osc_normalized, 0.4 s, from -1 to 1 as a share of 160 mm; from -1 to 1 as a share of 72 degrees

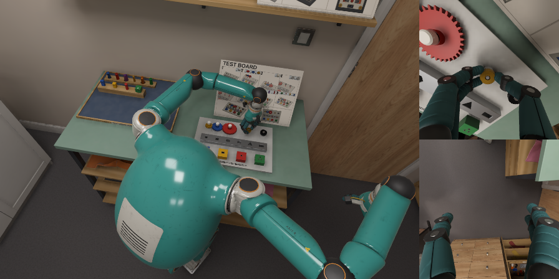R 272 -555 1013, 0 0 -100, 89 46 0, 126, tips 0 -75 146, 12 74 147, -12 74 147. L 523 -21 842, -1 0 -100, 91 -42 -1, 17, tips 0 17 145, 12 -17 146, -12 -18 146. Base. Camera -279 -306 1824, 50 33 -80, 60 -80 5

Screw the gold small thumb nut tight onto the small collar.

[0.000, 0.000, 0.000, 0.000, 0.000, 0.000, -1.00, 0.000, 0.000, 0.000, 0.000, 0.000, 0.000, 0.000, 0.000, 0.000, -0.004, -0.005, -0.002, -0.009, 0.003, -0.644, 0.96, 0.000, 0.000, 0.000, 0.000, 0.000, 0.000, 0.000, 0.000, 0.000, 0.000, 0.000, 0.000]
